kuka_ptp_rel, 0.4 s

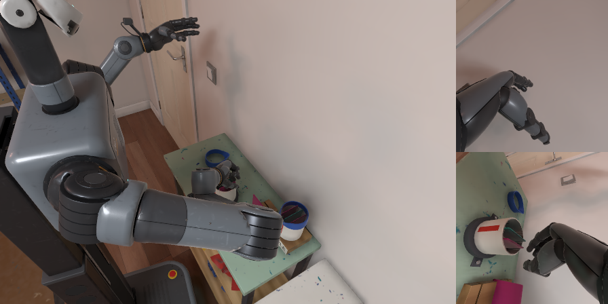R joints 71 34 -115 109 -15 -53 64, 459 71 135, 62 -12 -77, 26 96 6, 19, tips 17 29 124, 25 65 125, 6 64 125, -13 40 67. L joints -31 24 54 137 -96 34 -116, 402 404 568, 83 -55 9, -55 -83 -6, 96, tips 17 13 122, 29 -106 123, 6 -107 125, -18 -107 121. Torso joints 815. Camera 209 -550 951, 24 67 -70, 95 -32 1

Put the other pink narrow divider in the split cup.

R: PTP_REL {A1 -3.02, A2 -2.92, A3 3.28, A4 -1.53, A5 7.69, A6 -13.10, A7 2.12}
R: GRIP(18.6)
